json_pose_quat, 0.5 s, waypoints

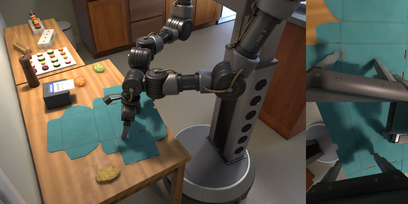R 385 -46 29, 4 0 -100, 100 -6 4, 97. L 494 55 16, 25 -7 -97, -28 -96 0, 104. Base. Camera 625 727 707, -27 -71 -65, -93 37 -2
{"right": {"position": [0.385, -0.046, 0.029], "rotation": [0.013, 0.729, 0.684, 0.016], "gripper": 0.097}, "left": {"position": [0.494, 0.055, 0.016], "rotation": [0.018, 0.981, -0.141, 0.130], "gripper": 0.104}, "base": [0.000, 0.000, 0.000]}

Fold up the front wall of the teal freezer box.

{"right": {"position": [0.394, -0.045, 0.038], "rotation": [0.015, 0.732, 0.680, 0.022], "gripper": 0.096}, "left": {"position": [0.493, 0.056, 0.001], "rotation": [0.005, 0.982, -0.146, 0.123]}}
